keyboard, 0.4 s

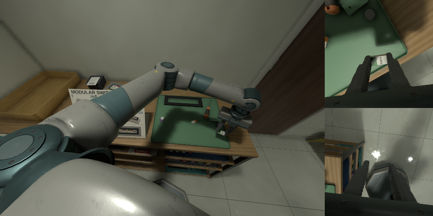R 599 427 11, 0 100 1, -12 1 -99, 44. L 333 568 302, 0 100 0, 87 0 -50, 35. Base. Head 27 50. Camera 667, 0 77 64, 100 0 0

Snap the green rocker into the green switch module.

L> a87 r5 w67 e12 x35
